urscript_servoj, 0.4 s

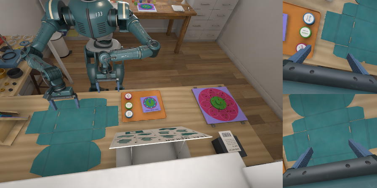R joints 67 23 -62 79 51 -89 43, 603 -121 131, 33 2 -94, 7 -100 1, 110. L joints 75 34 -83 109 58 -88 77, 484 103 129, 35 1 -94, 5 -100 1, 110. Torso joints 362. Base. Camera 995 229 774, -59 10 -80, 8 99 6
servoj([1.1639, 0.3933, -1.0827, 1.3750, 0.8911, -1.5489, 0.7421]) # right
rq_move(0) # right
servoj([1.3133, 0.5906, -1.4414, 1.9065, 1.0137, -1.5309, 1.3428]) # left
rq_move(0) # left
set_torso([0.362])
set_base([0.000, 0.000, 0.0000])

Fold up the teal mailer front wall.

servoj([1.1635, 0.3931, -1.0835, 1.3806, 0.8891, -1.5514, 0.7466]) # right
servoj([1.3134, 0.5938, -1.4409, 1.9116, 1.0129, -1.5311, 1.3448]) # left
set_base([0.042, -0.042, -0.0219])
